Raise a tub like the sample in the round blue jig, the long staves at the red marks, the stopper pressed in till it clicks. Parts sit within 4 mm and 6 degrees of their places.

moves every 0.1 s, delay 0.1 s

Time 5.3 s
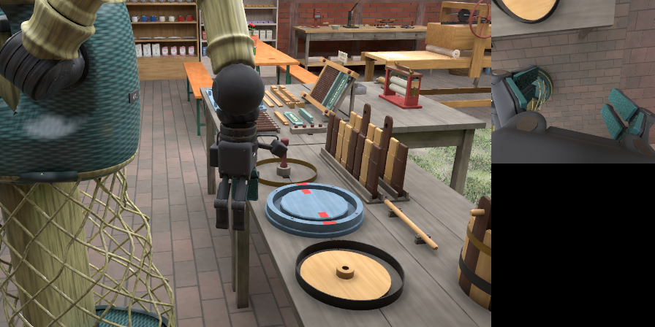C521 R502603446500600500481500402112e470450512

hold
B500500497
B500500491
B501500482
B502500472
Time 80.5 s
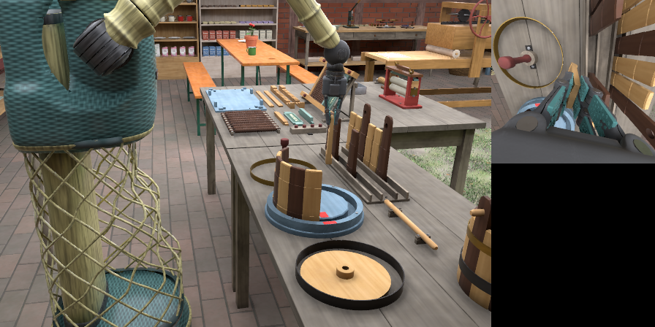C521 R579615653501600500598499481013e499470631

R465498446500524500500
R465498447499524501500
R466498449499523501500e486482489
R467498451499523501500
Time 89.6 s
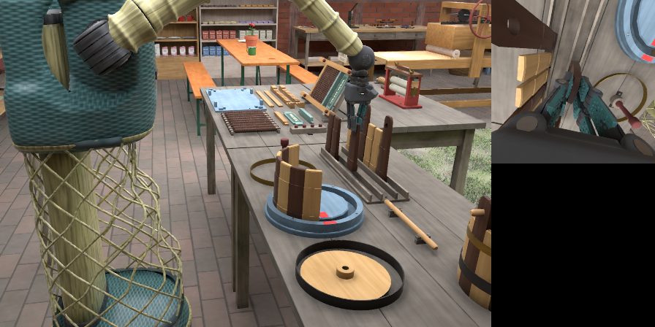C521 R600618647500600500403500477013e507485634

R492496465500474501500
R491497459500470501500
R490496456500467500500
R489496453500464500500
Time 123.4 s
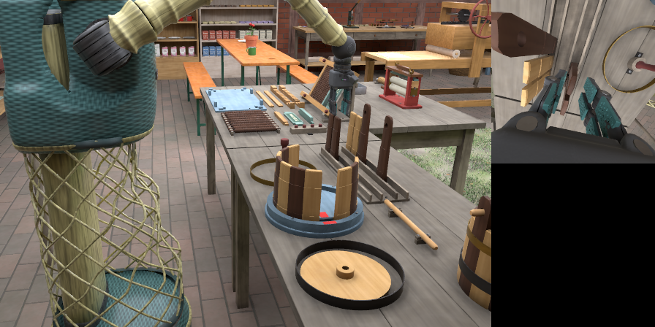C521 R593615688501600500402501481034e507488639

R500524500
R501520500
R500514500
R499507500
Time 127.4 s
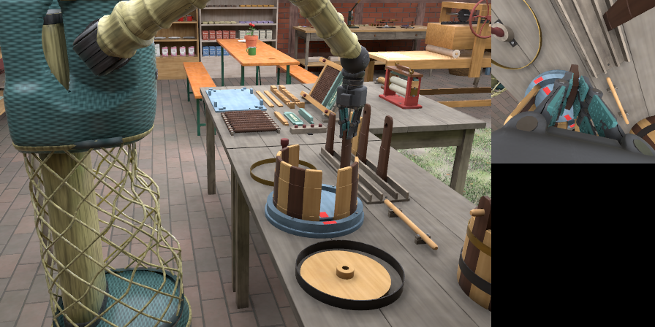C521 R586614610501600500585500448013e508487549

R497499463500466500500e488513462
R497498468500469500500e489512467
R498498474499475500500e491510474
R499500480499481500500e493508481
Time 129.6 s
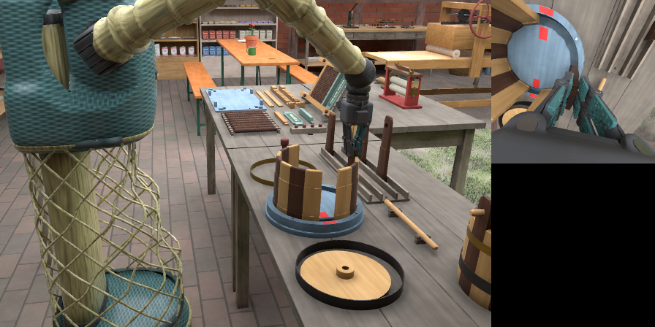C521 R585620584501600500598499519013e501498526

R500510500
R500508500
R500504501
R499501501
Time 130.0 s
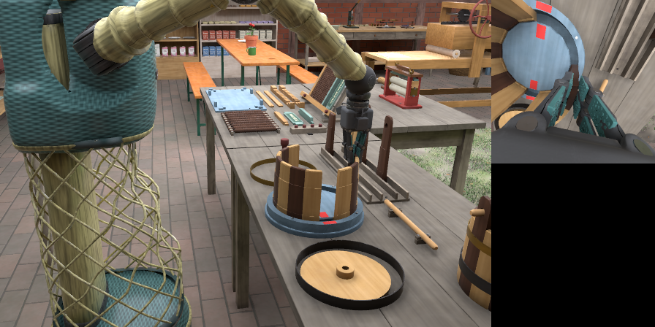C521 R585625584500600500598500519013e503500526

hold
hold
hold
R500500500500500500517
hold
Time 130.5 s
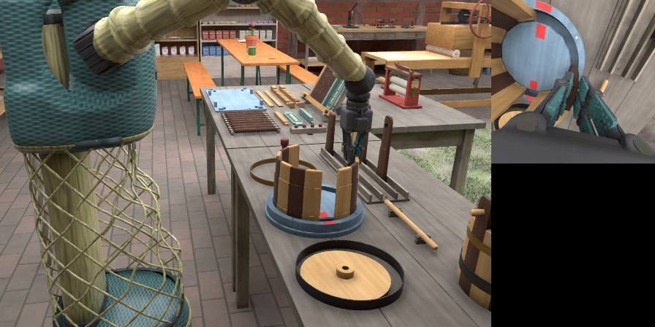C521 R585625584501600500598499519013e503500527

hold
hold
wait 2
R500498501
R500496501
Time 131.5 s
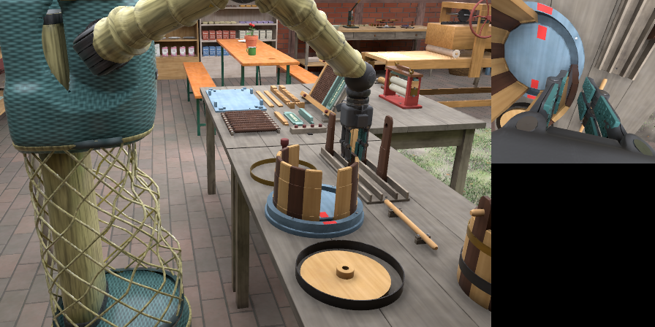C521 R585622584501600500598499519030e502500526

R501484516
R502488530500499500500
R503491541e512496524
R503494548500499500504e515498530
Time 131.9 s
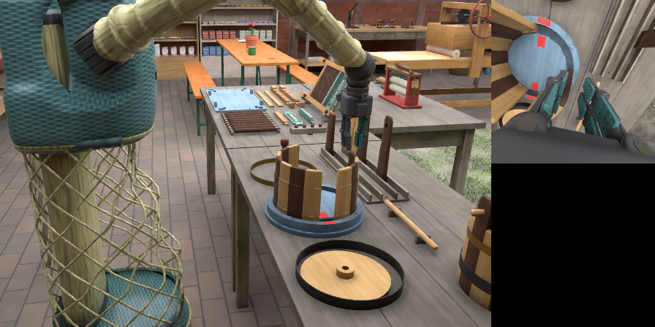C521 R586615593501600500598499519030e503496530

R503495554e518498537
R504495559500499500500e518497542
R505495562e518499544
R505496563500499500500e517502545
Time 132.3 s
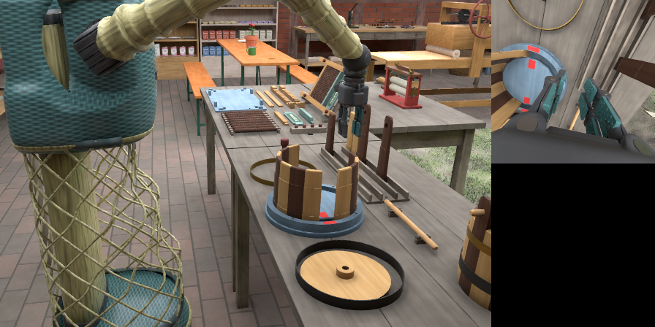C521 R588613617500600500598500521034e510494545

R505496562500498500500e515503546
R505496562e514505546
R505497563500499499500e513507547
R505496563500499499500
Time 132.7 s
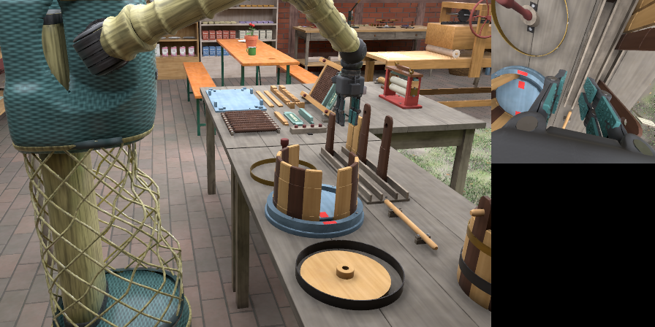C521 R591612644500600500597500523034e517496565

R505497563
R507497561501499500500
R509497559501499500500e507516547
R513498554500499499500e506519545
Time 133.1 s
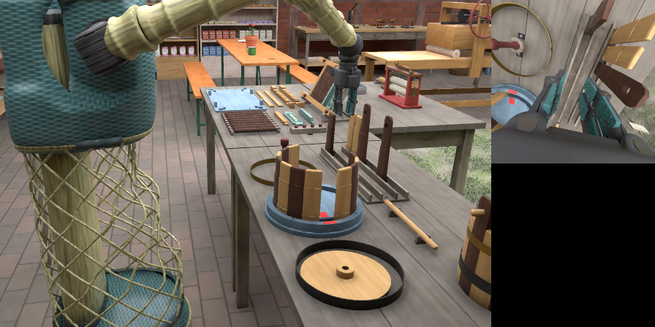C521 R594610672500600500597500524034e522500588

R517499548
R522500541
R527502527501502499500
R531503513501504499500
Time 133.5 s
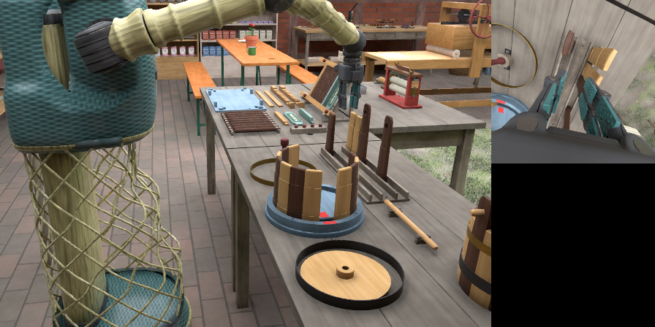C521 R603610692500600499597500524034e525509608

R528505502500504499500
R522508497500503499500
R513509496
R507508497
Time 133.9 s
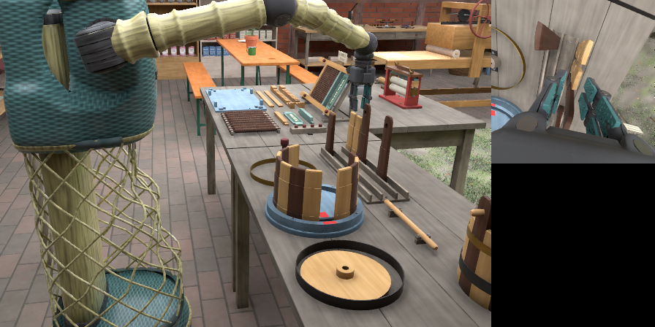C521 R614613693500600500598500519034e526520617

R502506498
R500503499
R500501500500501500500
hold
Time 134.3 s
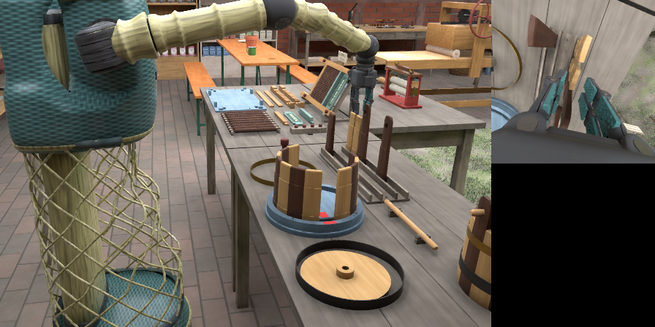C521 R615615692501600500598499519034e526522618

R500500500500500500500
hold
hold
hold
R500509500
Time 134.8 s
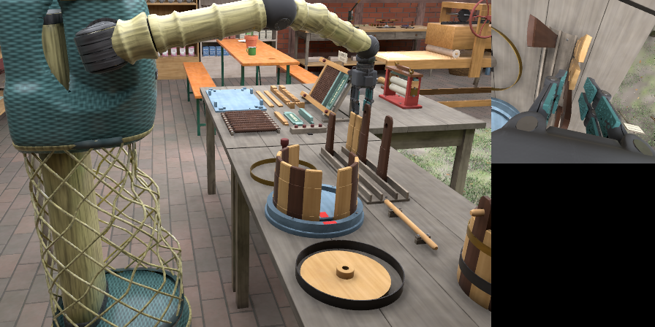C521 R615615692501600500598499519034e526522618

R500519500e502513499
R500523500
R501521500
R500514500
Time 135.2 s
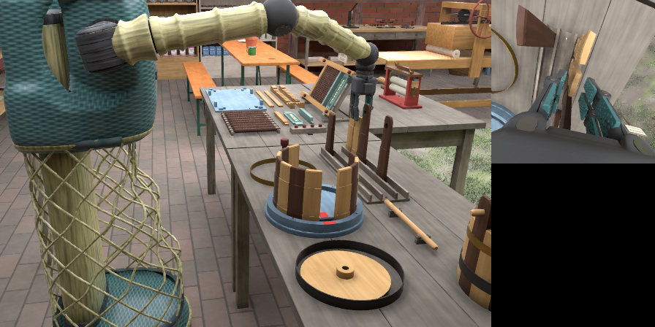C521 R615623692500600500598500519034e527527618

R499507500
R499503500
hold
hold
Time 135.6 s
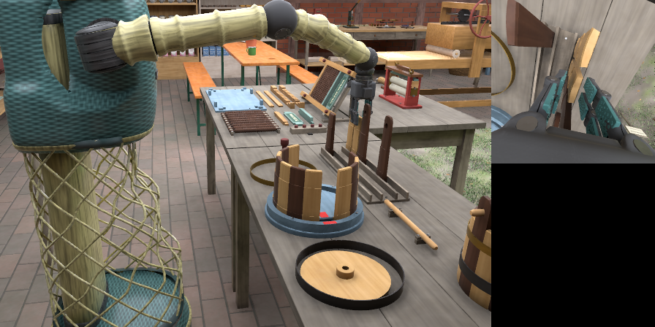C521 R615626692501600500598499519034e527529619

R500499500500500500466
hold
hold
hold
hold
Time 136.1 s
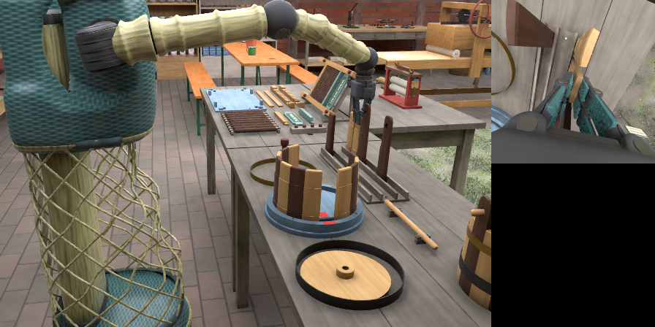C521 R615626692501600500598499519013e527529619

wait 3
R500499500
R500497500
R499493500
R499489500
R500484500
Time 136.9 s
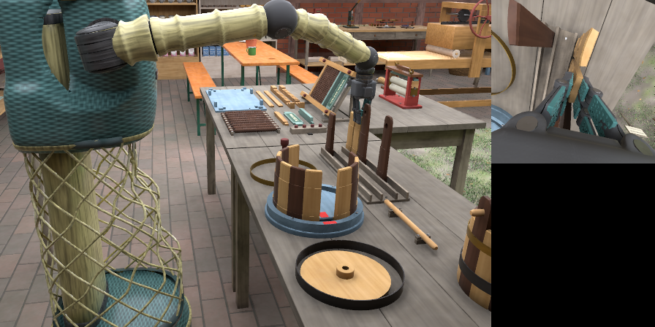C521 R615625692500600500598500519013e527528618

R498480500
R488483500
R475489499500501500500
R468493494500505500500e498472477
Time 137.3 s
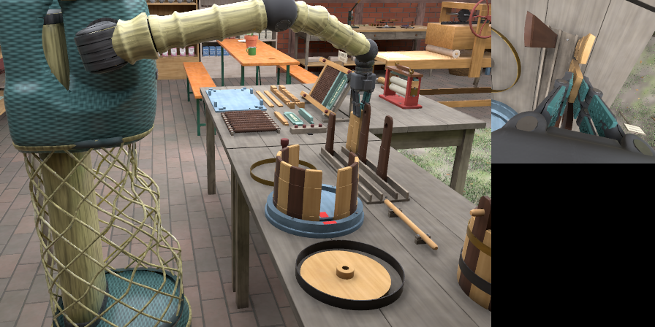C521 R613618692501600500598499519013e527522616

R467495488500510501500
R472497479501518501500
R478497471501527501500
R485497464500533501500
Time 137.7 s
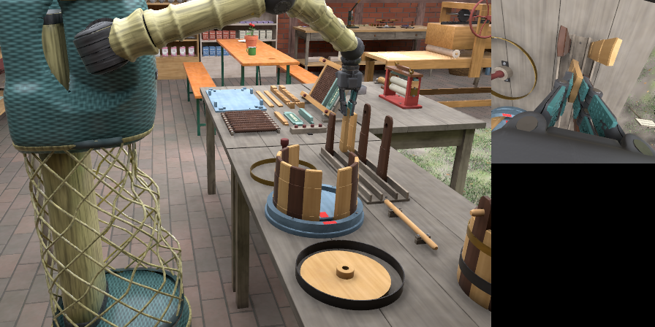C521 R600616687501600500600499503013e525508606

R489497460500536501500
R491497456500537501500e492475475
R491497454500538501500e490475475
R491497453500538501500e488475477
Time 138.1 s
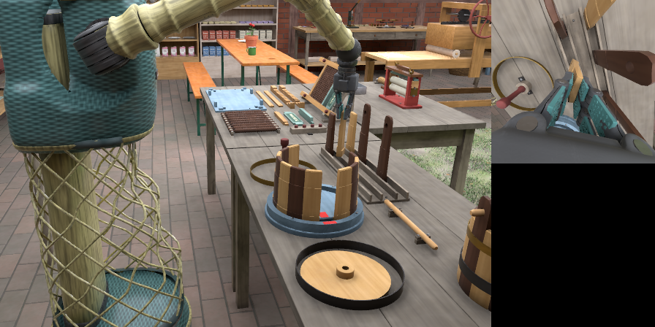C521 R594615670501600501588500452013e521496595

R490497452499539501500e487475479
R490497452499539501500
R490497451500539501500
R491497452500538501500
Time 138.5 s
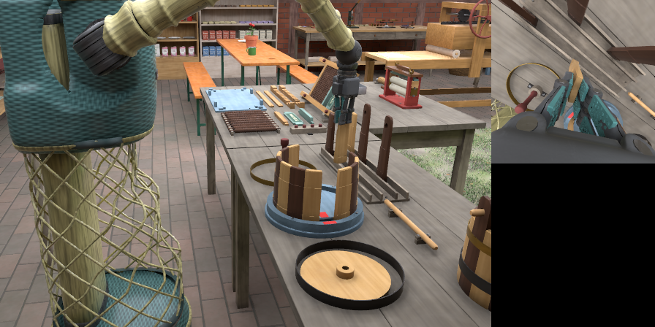C521 R589614649500600501546501411013e515485586

R492497452499538500500
R492498452499539500500e486480489
R492498453499539501500
R492498452500538501500
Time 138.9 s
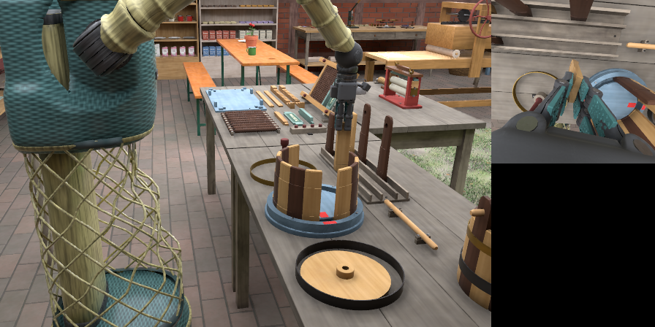C521 R585613628501600501489501401013e508475580

R492498453500537501500
R492499458499534501500
R493500463499530500500e492490497
R495502470499524500500e495494496
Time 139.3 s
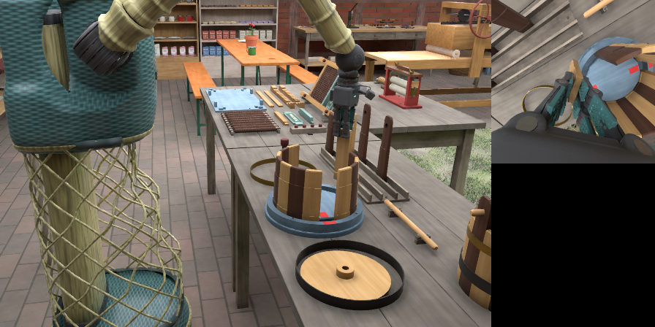C521 R581613607500600502438501422013e503469577

R496503476499519501500
R497505485500512501500
R498506494500506500500
R499505498
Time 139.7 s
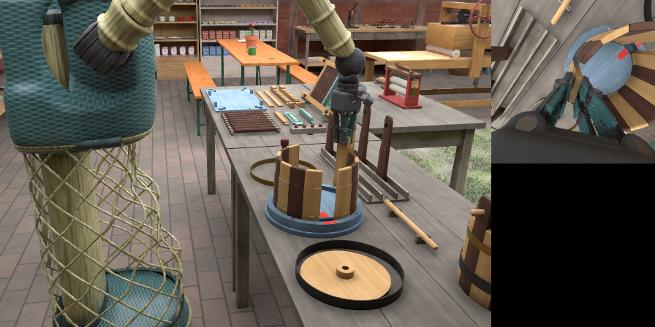C521 R579614597500600501418500443013e502467575

hold
R500500500
hold
hold
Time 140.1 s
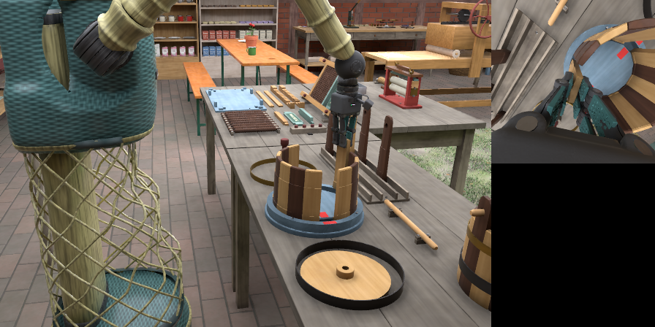C521 R579616596500600501416500445013e502468575

hold
R501502498
R503504494
R503506494
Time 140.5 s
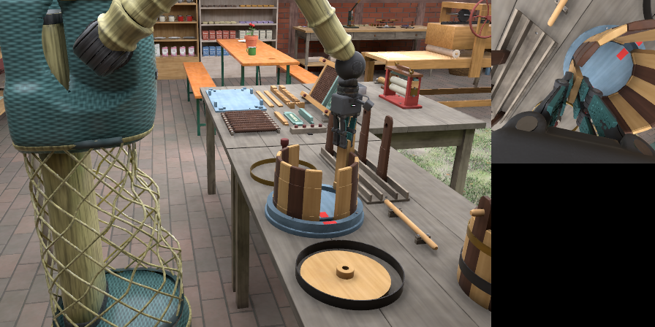C521 R579617595500600501416500445013e503468575

R502507497
R501509500
R501510501
R501511501
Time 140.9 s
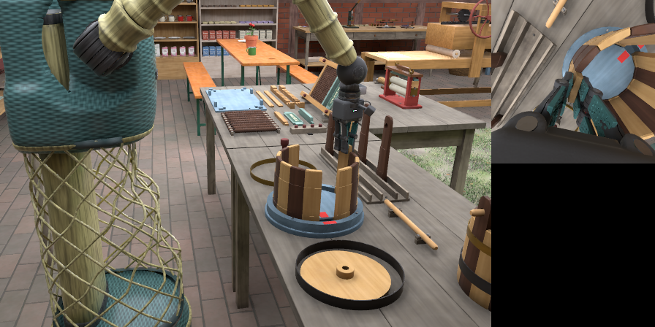C521 R580620594500600501416500445013e505471574

R501510500
R500507500
R500504500
R500502500
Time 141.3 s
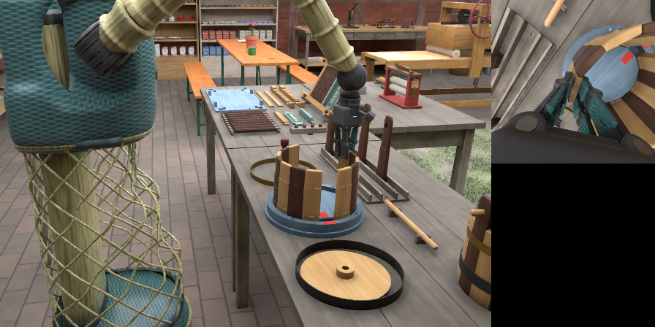C521 R581624594500600501416500445013e507473575

hold
hold
R499501500500500500517
hold
hold
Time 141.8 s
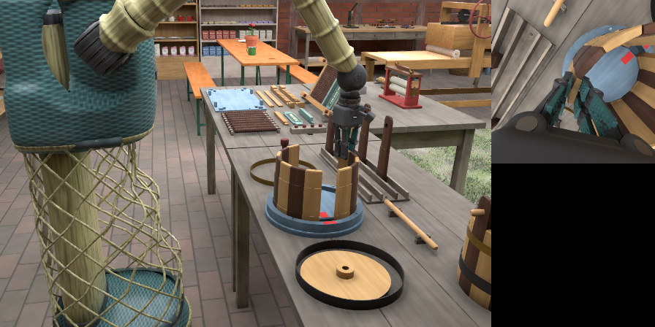C521 R581625594499600501416500445023e507474575

hold
hold
hold
hold
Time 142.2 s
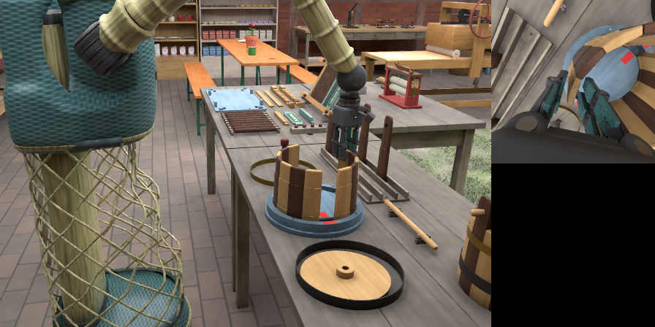C521 R581625594500600501416500445030e507474575

R500499500
R500497500
R500493500
R500490501
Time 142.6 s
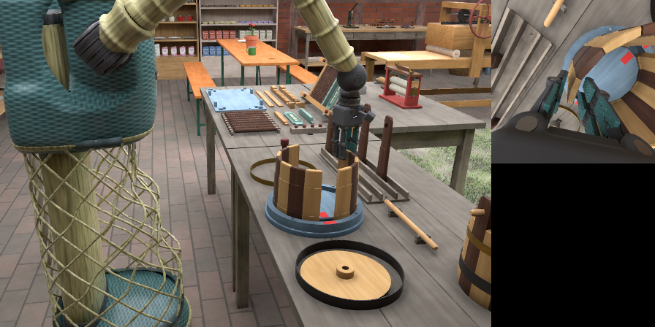C521 R581624594500600501416500445030e507474575

R500485501
R500482503500499499500e492490497
R501484512500492499500e494492498
R501488523500483500500e498497502
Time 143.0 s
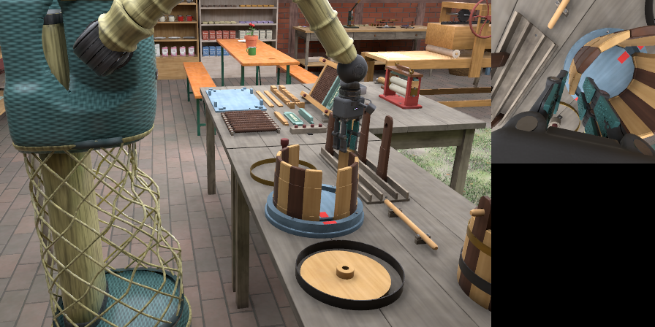C521 R581618595500600501418501443030e504470575

R502493532499476500500e502501505
R503496539500472500500e505505506
R503497545500468500500e507508508
R503497549500465500504
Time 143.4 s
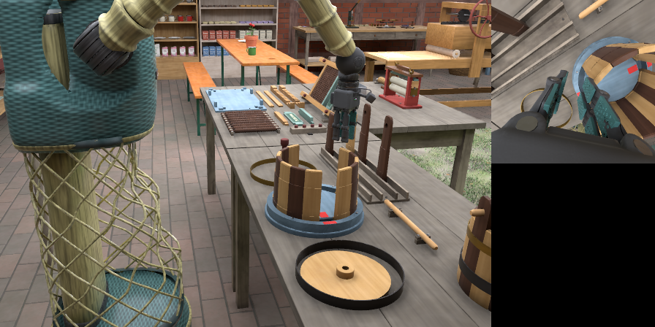C521 R582615610500600501445501417030e505470576

R503497551500463500500
R504497552501462499500
R503498552501462500500
R504497552500463500500e512518511
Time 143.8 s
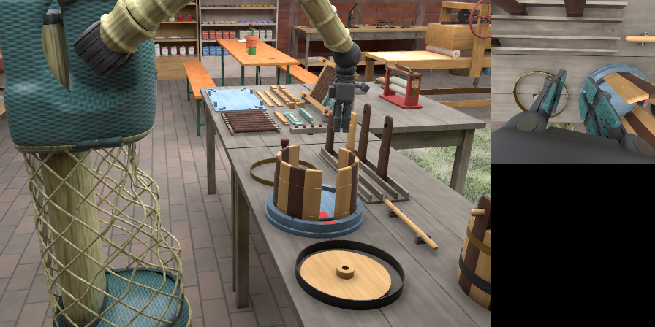C521 R584613632500600500498500400034e509475581

R503499552500463500500
R503499552501462499500
R503498553501462499500
R503498552501462500500
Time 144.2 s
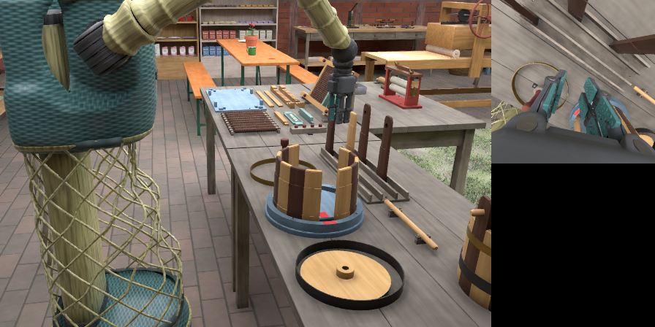C521 R586613655500600500553500415034e514483588

R503498552500462500500e512524520
R504499552500463499500e511525521
R504499551501463499500
R503499549501464500500
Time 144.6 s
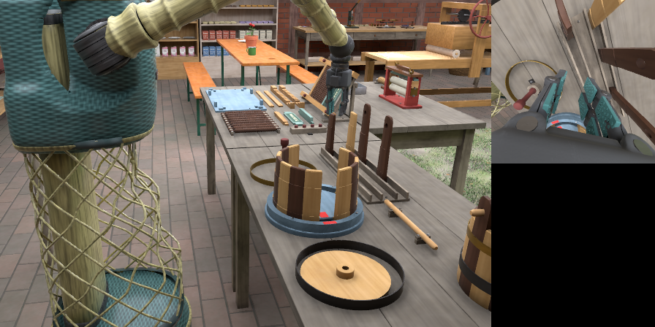C521 R588612678500600500591500458034e519493597

R503500545500467500500
R502501539500471499500
R501502532501477500500
R501504524501483500500
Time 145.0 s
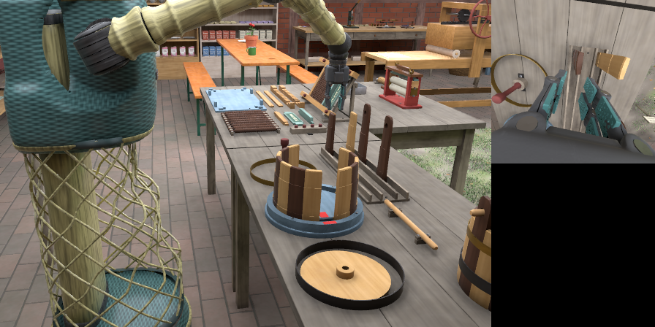C521 R589612697500600500600500504034e522503609

R502506515500489499500
R501507508500494499500
R500504503
R499502500
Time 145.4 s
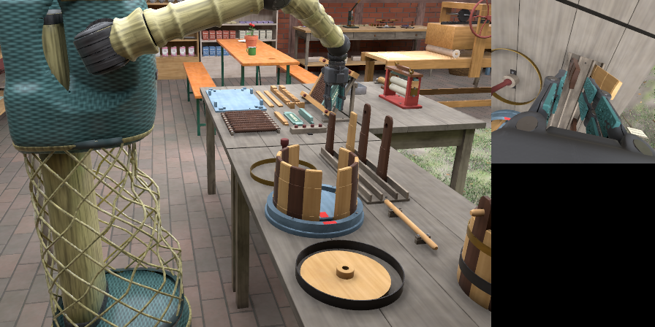C521 R590615702500600500598500519034e523508615

Re502503496
hold
hold
R500500500
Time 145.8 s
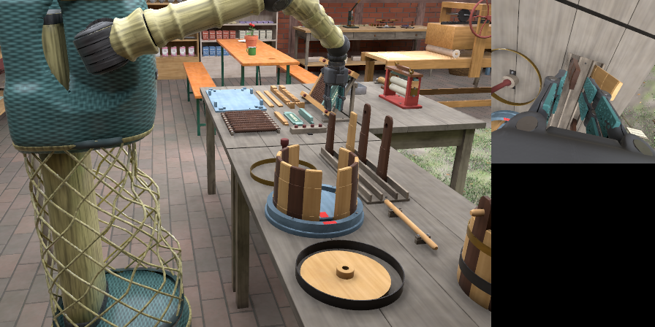C521 R590615702501600500598499519034e524509614

hold
hold
R500510500
R499519500500501500500
R499523501
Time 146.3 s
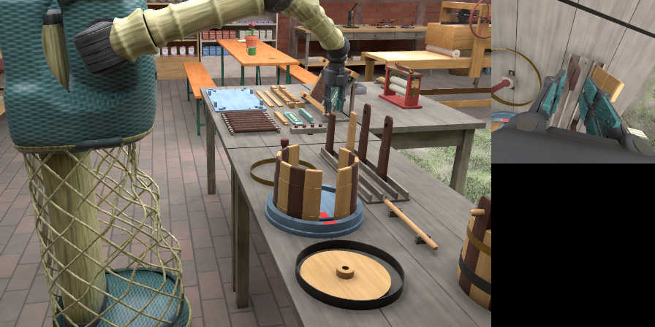C521 R590618702501600500598499519034e524510614

R500520501
R500514500
R500508499
R500503500
